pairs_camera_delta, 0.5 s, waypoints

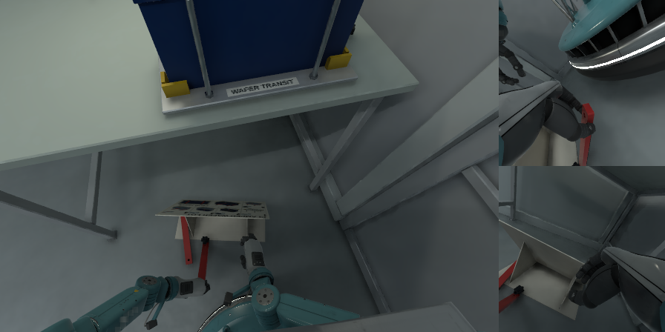R -19 275 699, -30 29 91, 9 -94 33, 26, tips 16 26 124, 21 67 125, 4 67 125. L -175 431 768, 4 41 91, -99 12 -2, 12, tips 17 -27 124, 16 -64 125, 7 -45 62. Base. Head -8 62. Camera 1046, 0 -47 -88

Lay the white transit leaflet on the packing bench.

R: position x=+0 y=+0 z=+0 rotation rx=+0.0 ry=+0.5 rz=+0.5 grip=-1 thumb thumb_x=+0 thumb_y=+0 thumb_z=+0 index index_x=+0 index_y=+0 index_z=+0 middle middle_x=-1 middle_y=-1 middle_z=-1 | L: position x=-2 y=-9 z=+5 rotation rx=+0.2 ry=-0.2 rz=-0.1 grip=-12 thumb thumb_x=+0 thumb_y=-17 thumb_z=-5 index index_x=+2 index_y=+16 index_z=-5 middle middle_x=+0 middle_y=+1 middle_z=+1 | base forward=+1 left=+0 turn_left=+0.0 | head pan=+0.1 tilt=+0.0
